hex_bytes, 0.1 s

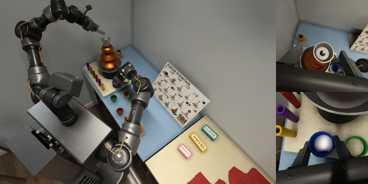R -140 1029 794, -40 87 30, 60 0 80, 53. L -231 668 944, 60 71 37, 56 -4 -83, 86. Base. Camera 1867, 3 83 55, 100 -4 0

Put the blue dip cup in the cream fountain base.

7DA7FF84880080080096F800800800800800800376800800800
